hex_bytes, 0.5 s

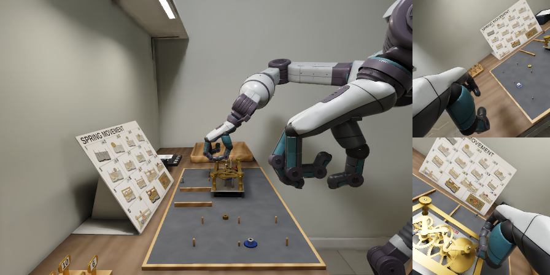R 39 268 1009, 0 100 0, -100 0 5, 0, tips 26 49 131, 29 64 132, 9 56 78. L 168 148 374, 0 100 0, 99 0 -11, 19, tips 25 -31 133, 25 -85 136, 9 -55 92. Base. Camera 357, 0 16 99, 100 3 0

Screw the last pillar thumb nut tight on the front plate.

7FF801808800800800DD07E266E8917BC9B68977F47F38AF800800800800800800D8A8008008008008008008008008008027FE7FE
